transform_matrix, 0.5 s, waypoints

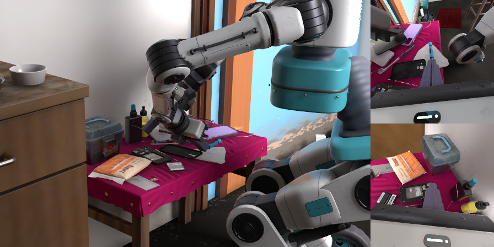R 528 -70 74, 56 46 -69, 64 -77 0, 0. L 345 -52 48, -22 -74 -64, -96 29 0, 1. Base. Camera -95 1618 706, 27 -91 -32, -96 -29 2
right matrix: 0.530 0.636 0.561 0.528 0.441 -0.772 0.458 -0.070 0.724 0.005 -0.689 0.074; gripper: 0.000
left matrix: -0.185 -0.957 -0.223 0.345 -0.612 0.290 -0.736 -0.052 0.769 0.000 -0.640 0.048; gripper: 0.001
base: 0.000 0.000 0.000

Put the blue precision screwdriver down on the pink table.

right matrix: 0.541 0.637 0.550 0.528 0.445 -0.771 0.456 -0.068 0.714 -0.002 -0.700 0.072
left matrix: -0.187 -0.957 -0.220 0.345 -0.612 0.289 -0.736 -0.053 0.768 -0.003 -0.640 0.019; gripper: 0.000
